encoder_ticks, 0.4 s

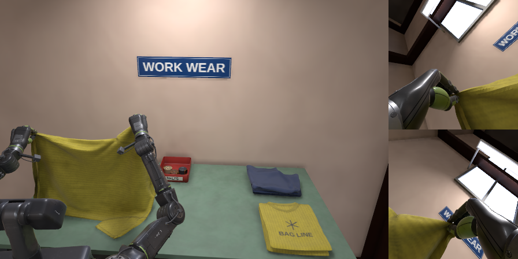R joints 86 34 -38 79 31 -35 10, 703 -237 512, 96 1 -29, 28 31 91, 0, tips 15 38 125, 22 52 126, 3 50 126, -12 47 122, -28 49 110. L joints 105 46 -82 86 2 -38 79, 703 244 474, 95 1 -30, -30 7 -95, 0, tips 15 -36 125, 21 -52 126, 1 -50 127, -13 -47 122, -27 -49 110. Torso joints 335. Base. Camera -594 -385 994, 92 -9 -37, -10 -100 0
3024,2435,1619,2945,2395,1650,2166,0,15,38,125,22,52,126,3,50,126,-12,47,122,-28,49,110,3244,2572,1114,3025,2074,1620,2949,0,15,-36,125,21,-52,126,1,-50,127,-13,-47,122,-27,-49,110,335,0,0,2048

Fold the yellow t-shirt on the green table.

2999,2468,1642,3041,2384,1593,2199,0,19,72,108,19,31,117,4,40,120,-12,47,122,-28,49,110,3250,2620,1122,3119,2098,1573,2933,0,19,-70,109,19,-32,117,5,-39,121,-13,-48,122,-27,-49,110,334,28,-1,2049
